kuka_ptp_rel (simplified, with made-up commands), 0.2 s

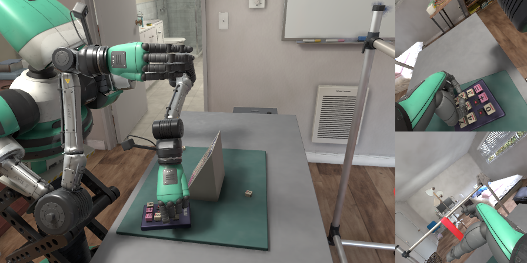R joints 64 2 -25 133 5 -91 99, 498 8 439, 55 83 -13, 84 -53 15, 96, tips 15 -12 123, 21 106 124, 4 106 125, -13 107 122, -28 104 102. L joints 110 23 -104 98 88 -51 18, 488 -63 42, -9 13 -99, -50 85 16, 5, tips 17 -32 107, 18 -60 108, 6 -44 64, -10 -42 57, -22 -42 52. Torso joints 175. Camera 837 -592 575, -39 81 -43, 91 42 -4

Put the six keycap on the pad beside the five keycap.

R: PTP_REL {A1 0.05, A2 -0.02, A3 0.00, A4 0.01, A5 0.00, A6 -0.04, A7 0.00}
L: PTP_REL {A1 0.07, A2 0.08, A3 -0.51, A4 0.16, A5 -0.12, A6 0.49, A7 0.12}
L: GRIP(0.0)
